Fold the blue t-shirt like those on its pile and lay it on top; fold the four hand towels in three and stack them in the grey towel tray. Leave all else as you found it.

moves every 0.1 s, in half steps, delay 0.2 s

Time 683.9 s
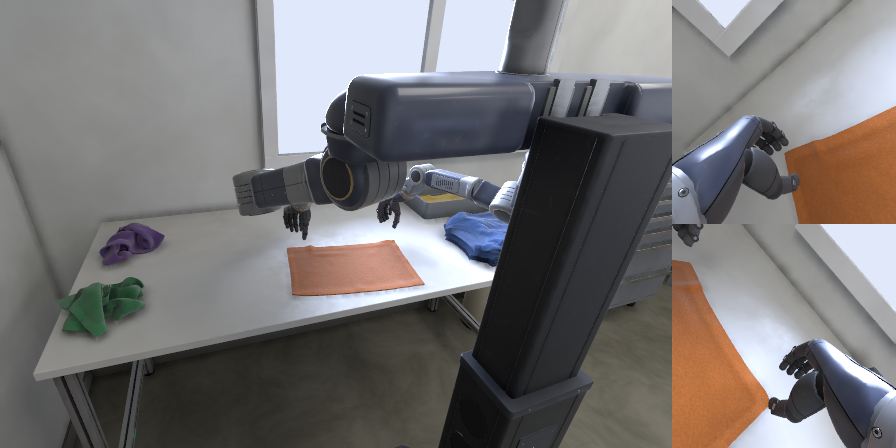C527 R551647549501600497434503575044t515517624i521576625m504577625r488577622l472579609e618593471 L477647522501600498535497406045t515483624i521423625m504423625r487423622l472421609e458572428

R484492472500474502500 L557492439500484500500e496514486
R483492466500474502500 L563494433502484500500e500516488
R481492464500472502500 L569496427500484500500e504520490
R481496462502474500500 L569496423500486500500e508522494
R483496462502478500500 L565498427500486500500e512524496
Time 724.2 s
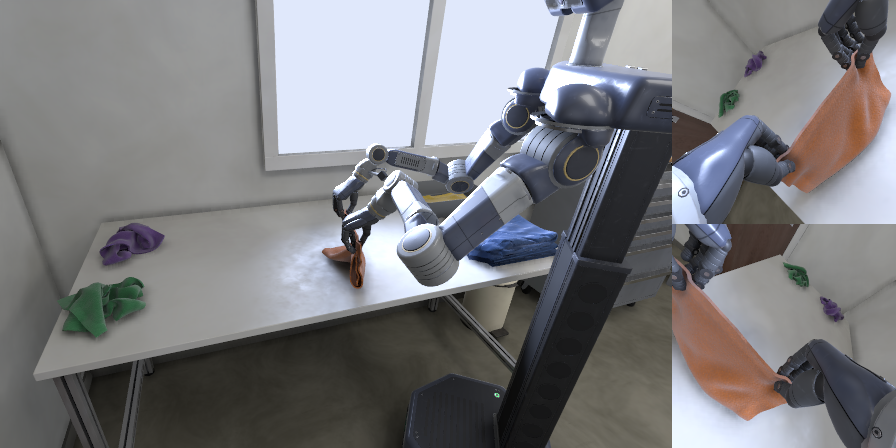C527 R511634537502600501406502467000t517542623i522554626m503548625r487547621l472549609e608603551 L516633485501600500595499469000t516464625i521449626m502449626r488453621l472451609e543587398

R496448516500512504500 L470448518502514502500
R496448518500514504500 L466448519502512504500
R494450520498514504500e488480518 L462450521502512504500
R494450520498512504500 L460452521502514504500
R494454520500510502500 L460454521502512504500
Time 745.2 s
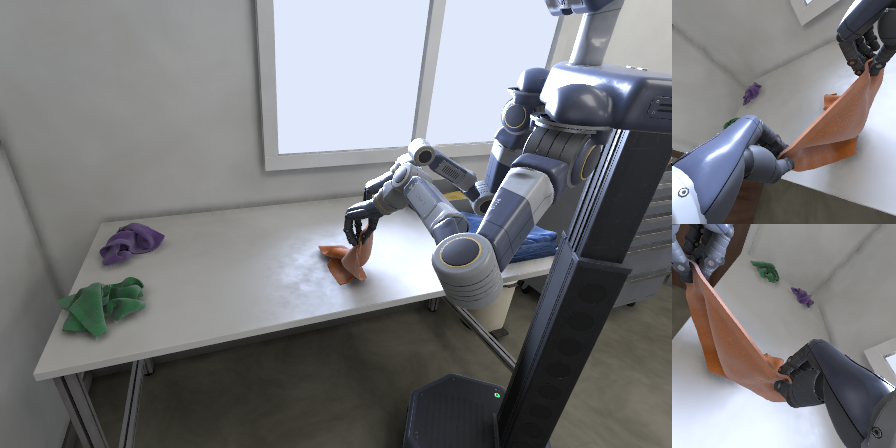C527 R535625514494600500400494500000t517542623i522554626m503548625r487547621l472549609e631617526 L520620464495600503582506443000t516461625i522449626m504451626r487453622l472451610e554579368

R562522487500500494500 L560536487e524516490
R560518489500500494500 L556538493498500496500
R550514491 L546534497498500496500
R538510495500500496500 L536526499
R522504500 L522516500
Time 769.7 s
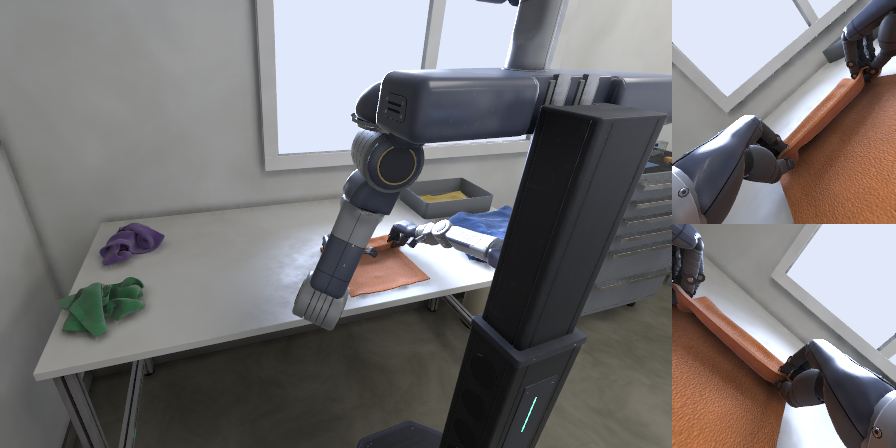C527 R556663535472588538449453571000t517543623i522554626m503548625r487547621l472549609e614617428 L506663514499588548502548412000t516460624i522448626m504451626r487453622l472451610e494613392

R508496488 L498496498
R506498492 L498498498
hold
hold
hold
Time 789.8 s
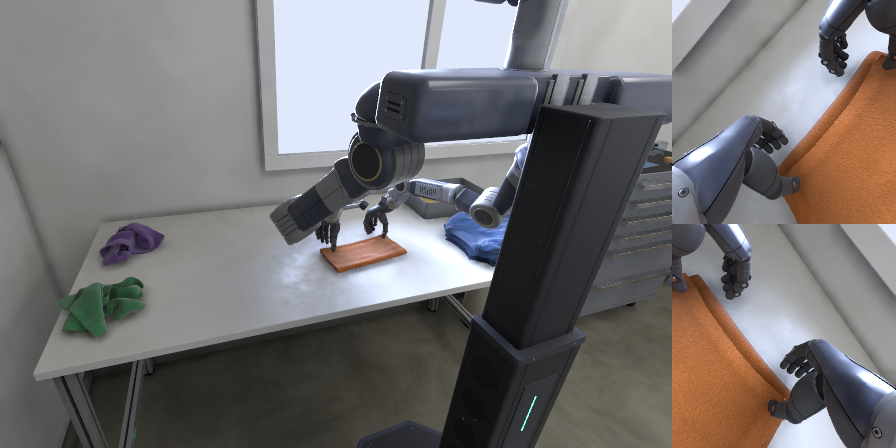C527 R542664555507599493426510567050t515514625i520580625m504579625r487580621l473582609e612603486 L500664532502599489518489402051t515486625i521420625m504420625r488420622l473418609e478593439

hold
R502500498
R502502498 L500502498
R502506498 L500506496
R502506498 L502508496
R502506496 L502508496
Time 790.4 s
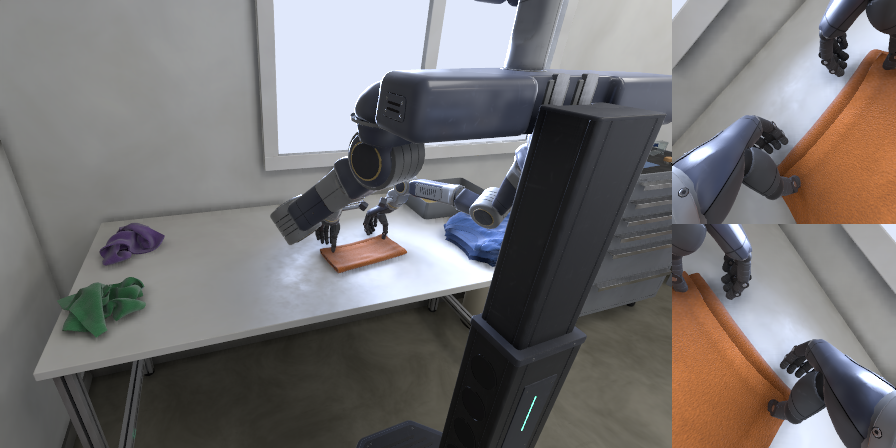C527 R543664555507599493426510567050t515514625i520580625m504579625r487580621l473582609e612603486 L500664532502599489518489402051t515486625i521420625m504420625r488420622l473418609e478593439

R502508496 L502506498
R502508496 L500504498
R502508498 L500504498
Rt501499500
R502506496 L502504498
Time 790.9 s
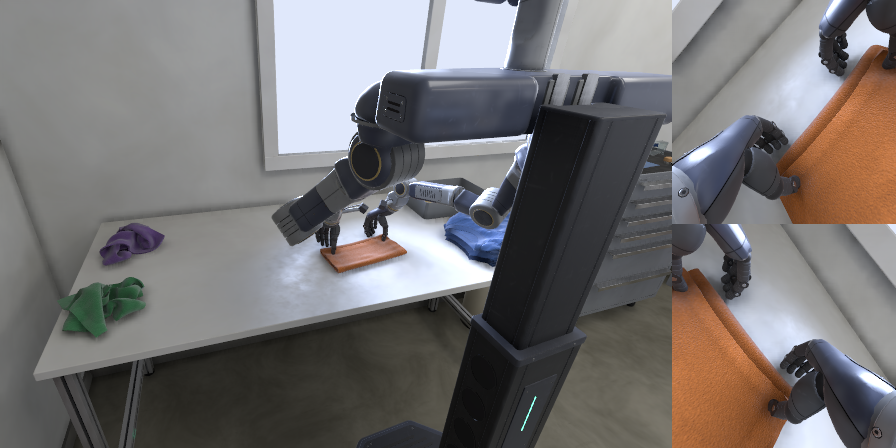C527 R543666555507599493426510567050t514515624i520580625m504579625r487580621l473582609e611603485 L500666532502599489518489402050t515486625i521420625m504420625r488420622l473418609e479594439

R502508496 L502506498
Ri501500500
R502510496 L500506496t501500499
hold
Rt501500500
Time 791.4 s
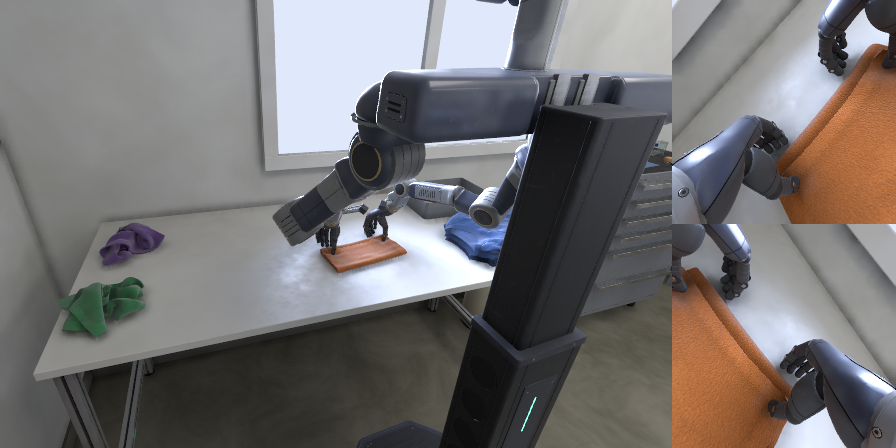C527 R542666555507599493426510567050t515514624i521579625m504579625r487580621l473582609e611603486 L500667532502599489518489402050t514486624i521420625m504420625r488420622l473418609e479594439

Lt502500500i500501500
Lt502500501
Rt501504500i500496500m500496500r500496500l500495500 Lt501496501i500504500m500504500r500504500l500505500
R506508494t501505500i500495500m500495500r500495500l500494500 L502504494t501495501i500505500m500505500r500505500l500506500
R508508492t500505500r500495500l500494500 L502504492t500495500i500505500r500505500l500506500
R508508490t500505500i500496500m500495500r500495500l500494500 L502504492t500495500i500505500m500505500r500506500l500506500
R508508492i500496500m500496500r500495500l500494500 L502506492i500505500m500504500r500506500l500506500
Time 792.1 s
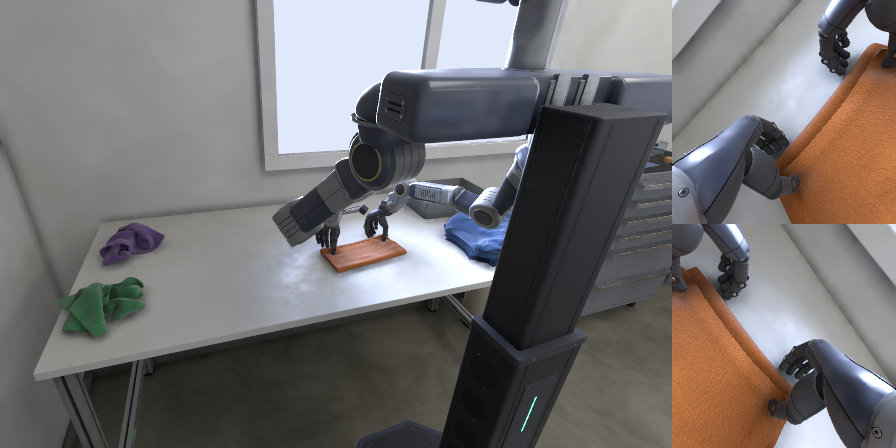C527 R543666555507599493426510567044t515516624i521575625m504575625r487575621l472576609e611603485 L500667531502599489518489402043t514483624i521425625m504425625r488425622l473424609e479594438

R508508492t501504500i500496500m500496500r500495500l500495500 L502506490t501496500i500505500m500504500r500506500l500505500
R508508492i500496500m500496500r500495500l500495500 L502504490t501496500i500505500m500504500r500506500l500505500
R508508492t501503500i500496500m500496500r500495500l500495500 L502506490t500496500i500505500m500504500r500506500l500505500
R508510492t501503501i500496500m500496500r500495500l500495500 L502506490t500496500i500505500m500504500r500506500l500505500
R508510490i500496500m500496500r500495500l500495500 L502506490t500496500i500505500m500504500r500506500l500505500
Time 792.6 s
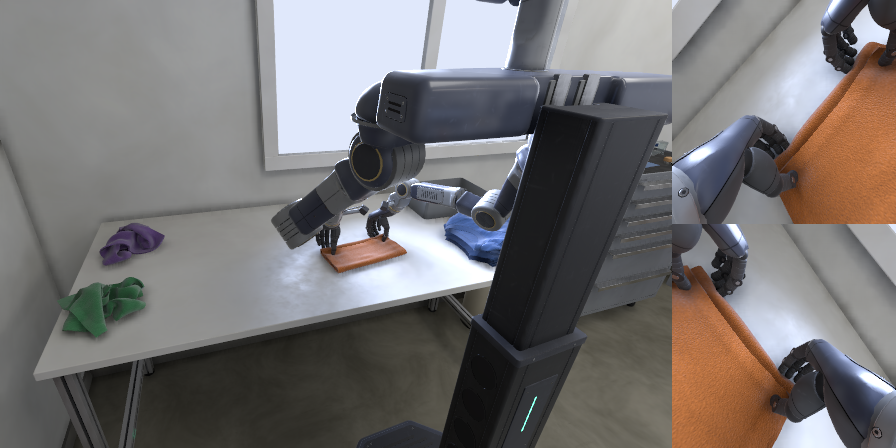C527 R544666554507599493426510567031t515522623i521569625m504568625r487567621l472567609e613604484 L501667529502599489518489402030t515477624i521433626m504432625r488435622l472433609e478595437

R508510490t500503501i500495500m500496500r500495500l500495500 L502508490t501497500i500506500m500504500r500506500l500505500
R508510490t500503500i500495500m500495500r500495500l500495500 L502508490t501497501i500506500m500504501r500506500l500504500
R510510490t501503500i500494500m500495500r500495500l500495500 L502508490t501497500i500507499m500504500r500506500l500505500
R510512490t501503501i500494500m500495500r500495500l500495500 L502508488t501497501i500508500m500505500r500506499l500505500
R510510492t501503501i500493500m500495500r500495500l500495500 L502508488t500496500i500507499m500506499r500506499l500505500
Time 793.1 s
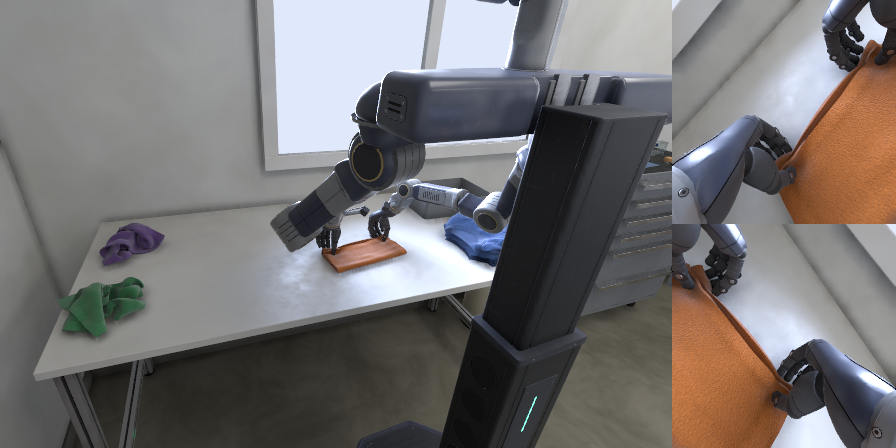C527 R545666553507599493426510567020t514528624i521564626m504562625r487559621l472559609e614605482 L501666528502599489518489402019t515472624i521439626m504438626r488444622l472440609e478596435

Rt501503501i500492499m500494500r500495500l500495500 Lt500496501i500509499m500505500r500506500l500505500
Rt501505500i499490499m500494500r500495500l500495500 Lt500496500i499510498m500505500r500505500l500505500
R506512494t501506500i499495499m500494499r500495500l500495500 Lt500499500i499504499m500505500l501505500
Rt501502500m500493499r500495500 Lm500506499l501504500
Rm500493498r500496500l501498500 Lm500507499
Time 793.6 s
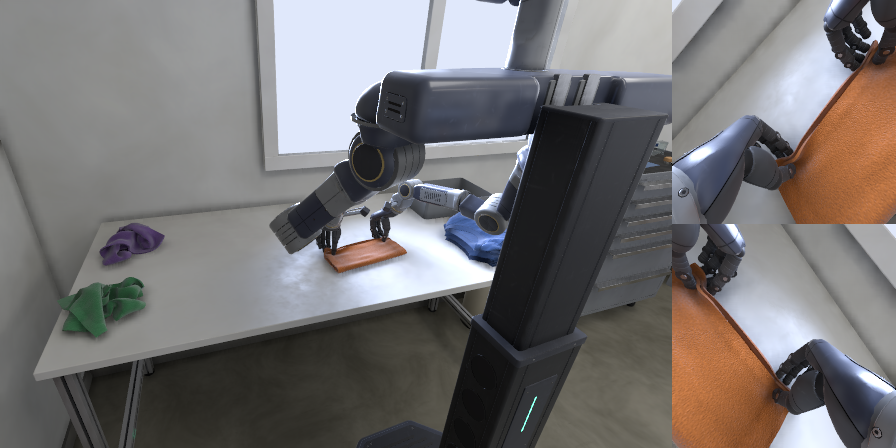C527 R546666552507600493426510567012t514531625i521559627m504556627r487551622l472551609e614606482 L501666527502599490518489402010t515468625i521444627m504444626r487452622l472448609e478596434

R506512496t501505499i500494498m500497498r500499500l501500500 Lm500507499
Rt503521493i499486495m500494496 Lm500507499
Rt505537484i499478491m501490494 Lt502483495i499513495m500506496
Rt507546475i498474487m501487493 Lt504467486i498522491m501510493
Ri495476488 Lt506455476i498527487m501514491
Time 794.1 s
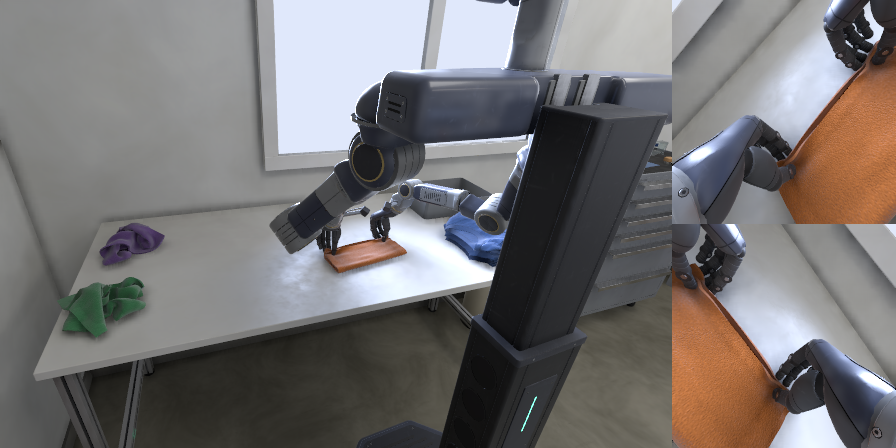C527 R546666552507600493426510567004t515536624i524555626m504554625r487549622l473550609e614606482 L501666527502599490518489402007t515469624i521445626m504448627r487452622l473451609e478596434

Ri493479489 Lt506457477
Ri496476488m500486493r500498499
Rl500499500 Lt506458477i497526487m499515492
R506510496r501497499 L498508496i497527487m499516492
R506506496t507541476 L498504494
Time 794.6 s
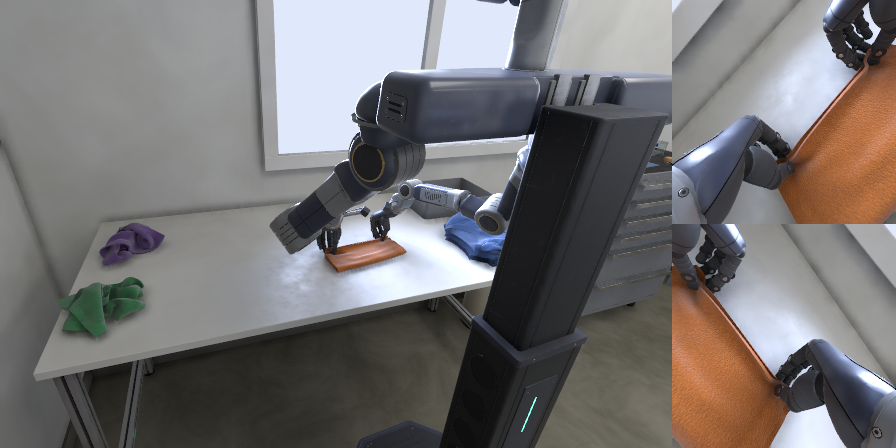C527 R546666552507600493426510567002t514537624i522554625m504554625r487549622l473550609e614606482 L502666527502599490518489402003t515465624i521447626m505447626r487452622l473451609e478596434

R506500496m501485493 L498498494t506457476i497528486m503517491
R506492494 L500490492500500502500
R508484492502500500500 L500482492502500502500
R506476494r500499500 L500476490t507456475
R506472494502500502500i497476488 L500472490502500500500i497528485
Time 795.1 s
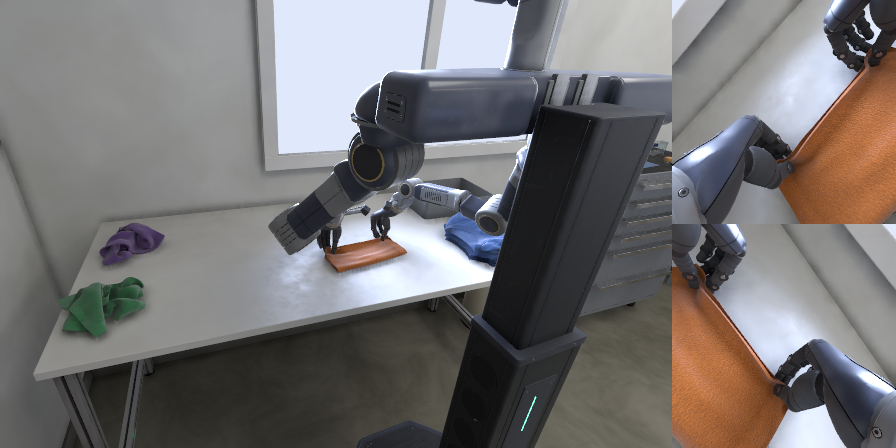C527 R546664551507600493426510567002t516537624i522554625m508554626r488548622l473549609e615607480 L502664527502600490518490402002t515465624i521448626m502449626r487452622l473451609e477597433

R506472496502500502500 L500472492504500502500
R506474496 L500472494
R504474498502500500500 L498474494
R504476498t506542476 L498474494502500500500m503517491
R504480498502500500500 L498480494
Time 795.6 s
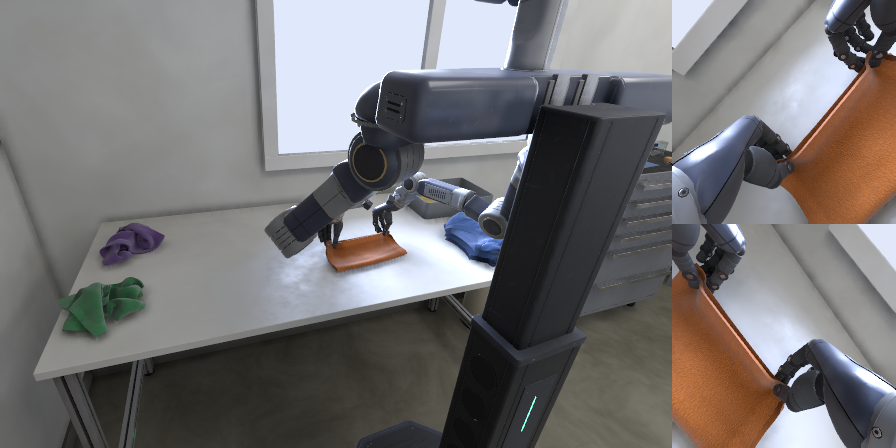C527 R547657550505600495426508567002t516537624i522554626m508554626r488547622l473549609e617608479 L502657525501600492518492402002t515465624i521448626m502449627r487452622l473451609e476597430

R504484498i497476488 L498486494
R504490498
L498496498
Ri497475487
hold
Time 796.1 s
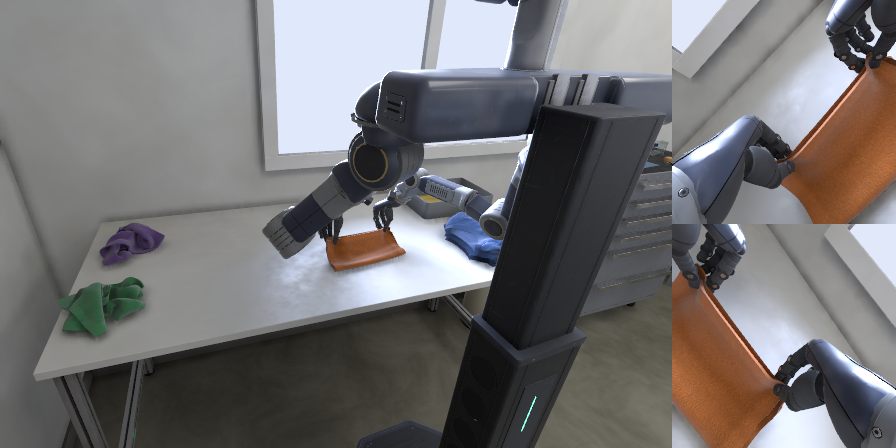C527 R547654549505600496426507567002t516537624i522554626m508554626r488547622l473549609e617608478 L502654525502600494518493402002t515465624i521448626m504449627r487452622l473451609e475596430

L498496496
R504490500502500502500 L500490494502500502500e492494500
R506480498 L500482494
R506470496502502502500 L500470492502502502500
R506462496502502502500 L502462492504502502500
R510458496502502502500 L502458492
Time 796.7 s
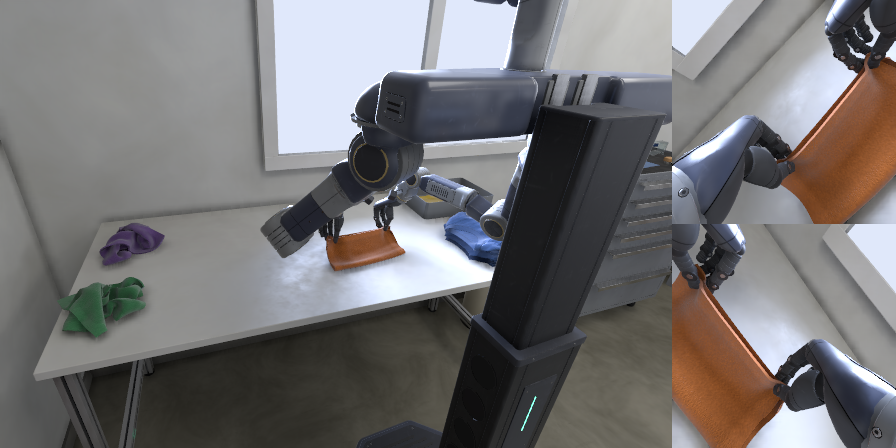C527 R547651549504600496426505567002t516537624i522554626m508554626r488547622l473549609e618608478 L503651524501600495518494402002t515465624i521448626m504449627r487452622l473451609e473596429

R510454496504502504500 L504456494504500500500
R510454498 L504454496504502502500
R512456500504500502500 L504456496504502502500
R512456502504500502500 L506458498e490484508
R512456502502502502500 L506458500504500500500e490482510
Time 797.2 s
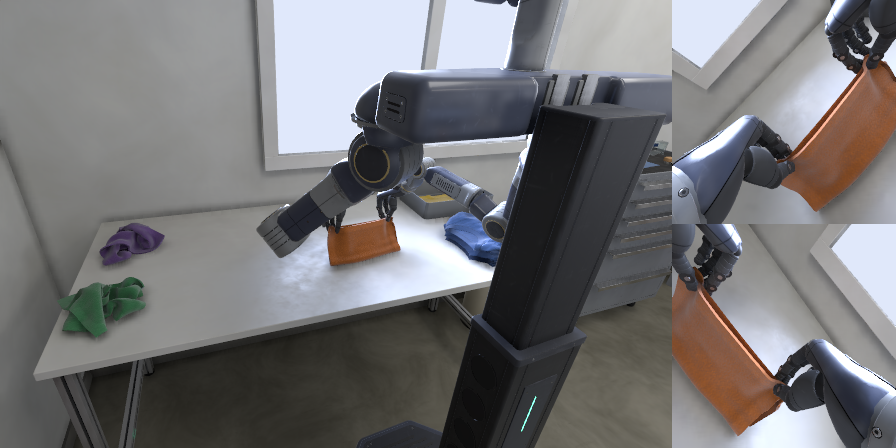C527 R549640548501600499427502568002t516537624i522554626m508554626r488547622l473549609e619609477 L504640524500600499516499401002t515465624i521448626m504449627r487452622l473451609e471594428

R512456506502502502500 L508458502
R514458506 L510460502502500502500
R516458508502500502500 L510460506
R518460510 L512460508502500500500
R518460514 L514460510502502500500
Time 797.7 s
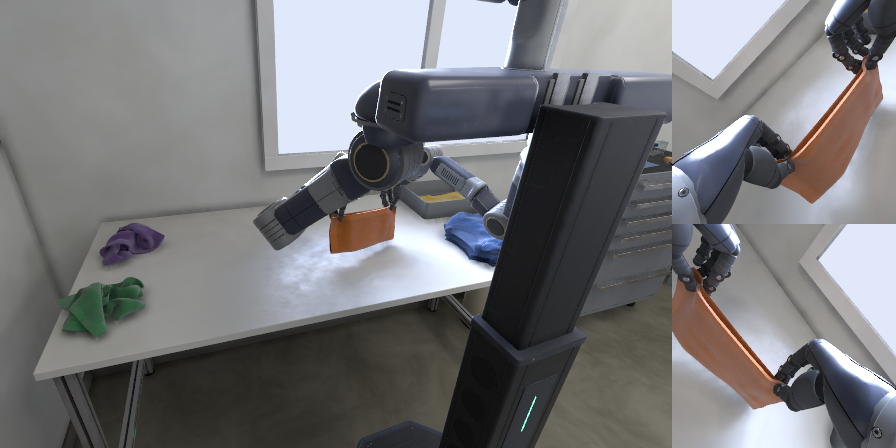C527 R551629549499600501427499568002t516537624i522554626m508554626r488547622l473549609e620607479 L506629525499600501516501401002t515465624i521448626m504449627r487452622l473451609e470590432

R520460514502500500500 L516460512
R522458516502500502500 L518462514502500502500
R526460518e512484524 L518462516
R526462520502502502500e512484526 L520462518502500500500
R526462522 L522464520502500500500
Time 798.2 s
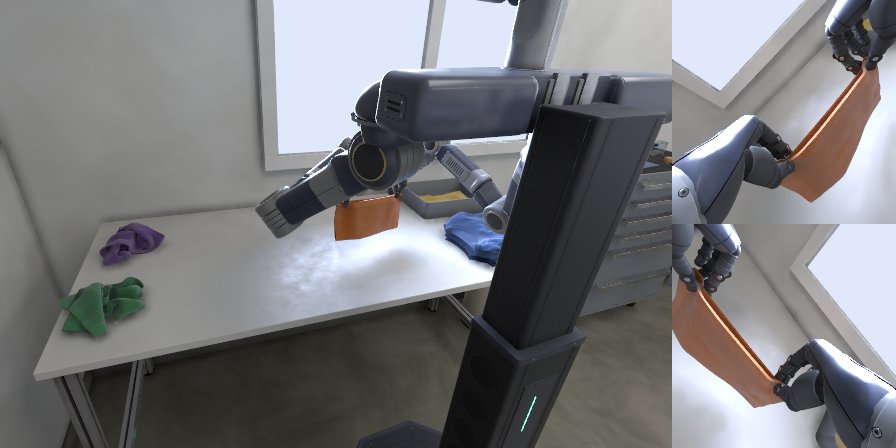C527 R556619553497600502427497568002t516537624i522554626m508554626r488547622l473549609e622604484 L511619529499600503515503401002t515465624i521448626m504449627r487452622l473451609e471586439

R526464522502500500500 L520466520e507474532
R524468520502500500500 L518470518502500500500e506474530
R520474516 L514476514
R516480512502500500500 L512482510
R510488506 L506488506
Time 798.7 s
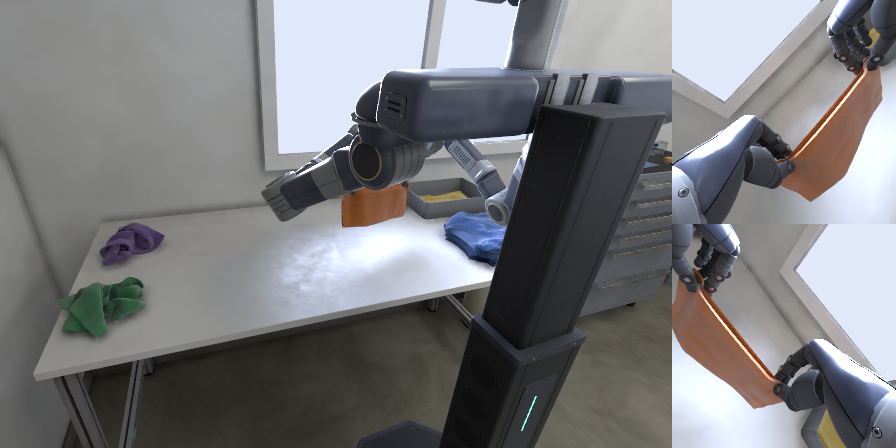C527 R561611558496600503428495569002t516537624i522554626m508554626r488547622l473549609e624601488 L516611534499600504515505401002t515464624i521448626m504449627r487452622l473451609e473580447

R506494502
L498498498502500502500
hold
L498500496500500500500
hold
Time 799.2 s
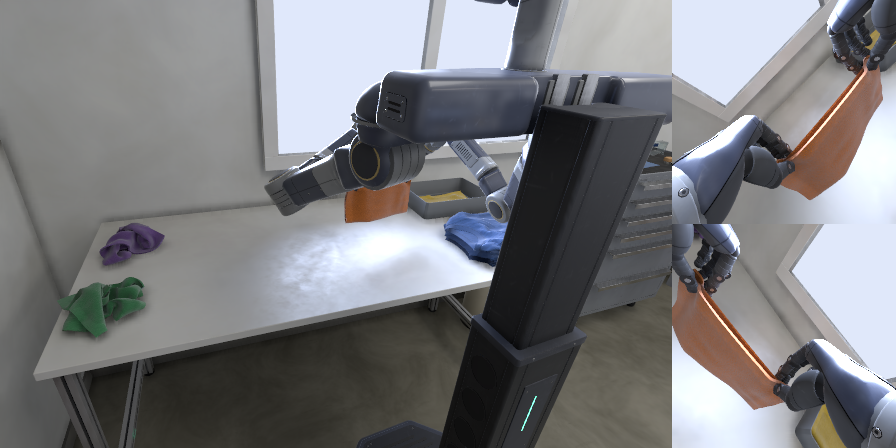C527 R563609560496600504427495569002t516537624i522554626m508554626r488547622l473549609e624600489 L518609536498600505515505401002t515464624i521447626m504449627r487452622l473451609e473580448

hold
hold
hold
hold
hold
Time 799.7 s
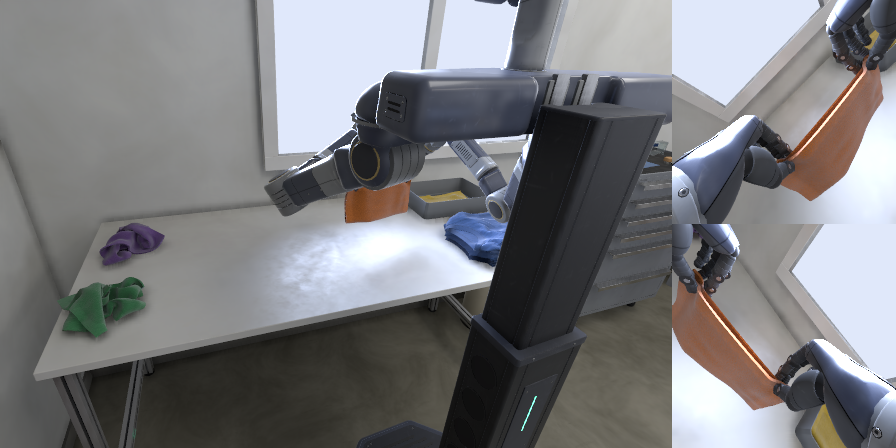C527 R563609560496600504427495569002t516537624i522554626m508554626r488547622l473549609e624600489 L518609536499600505515505401002t515464624i521447626m504449627r487452622l473451609e473580448

hold
hold
B502496499
B506489498
B510481497
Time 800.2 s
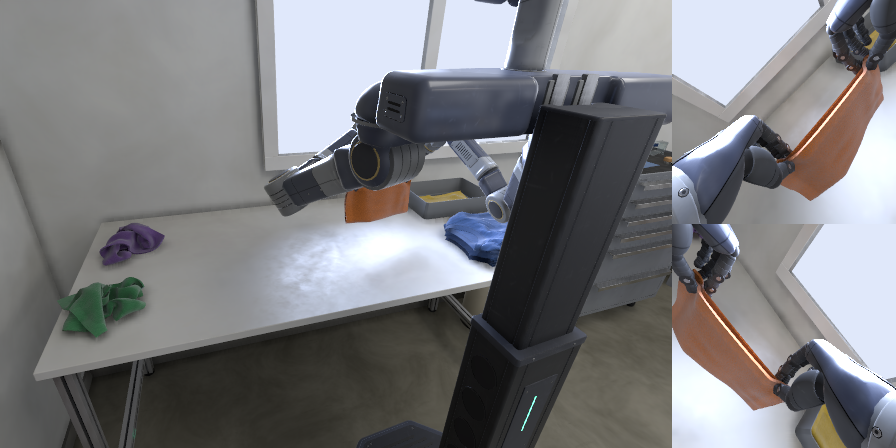C527 R563609560496600504427495569002t516537624i522554626m508554626r488547622l473549609e625600489 L518609536499600505515505401002t515464624i521447626m504449627r487452622l473451609e474580449

B515474496
B519466495
B523459494
B525453493
B528449492
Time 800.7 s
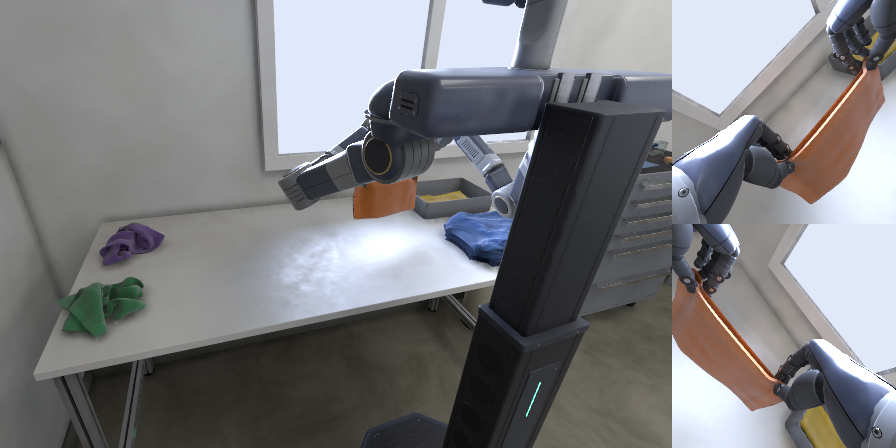C527 R575609572496600504428495570002t516537624i522554626m508554626r488547622l473549609e638600503 L529609549499600505513505401002t516464624i521447626m504449627r487452622l473451609e486580465

B530446491
B532443490
B532440490
B533440491
B533441491
